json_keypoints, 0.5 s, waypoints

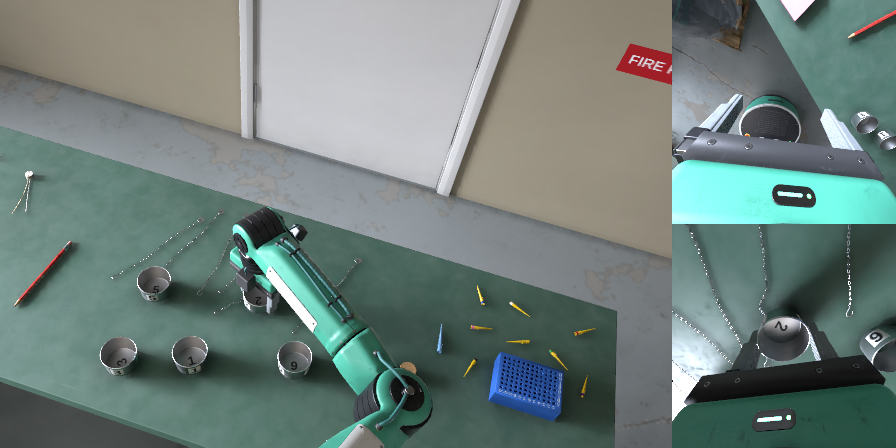R 586 -548 30, -1 0 -100, -93 -36 1, 62. L 665 8 192, 0 0 -100, 2 -100 0, 110. Camera -33 -263 1138, 51 -36 -78, -47 -88 10
{"right": {"points": [587.2, -548.3, 149.5, 624.6, -533.2, 29.3, 547.9, -562.7, 29.8]}, "left": {"points": [664.4, 8.0, 312.3, 665.9, -57.4, 192.6, 663.2, 72.5, 192.1]}}

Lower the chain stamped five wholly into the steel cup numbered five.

{"right": {"points": [587.3, -548.4, 146.1, 634.1, -529.8, 25.8, 538.8, -566.4, 26.5]}, "left": {"points": [664.2, 8.1, 312.4, 665.7, -57.4, 192.6, 663.1, 72.5, 192.1]}}
